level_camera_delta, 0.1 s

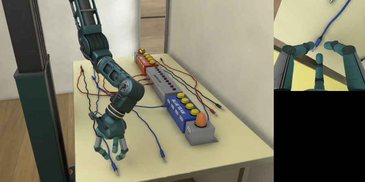R -85 576 669, 0 100 1, 93 0 37, 27, tips 0 -22 153, 19 11 152, -19 11 152. Base. Camera 1417, 0 45 89, 100 1 0

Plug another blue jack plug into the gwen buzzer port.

R501505502500500500501t500500499i500500500m501500500 B500500500
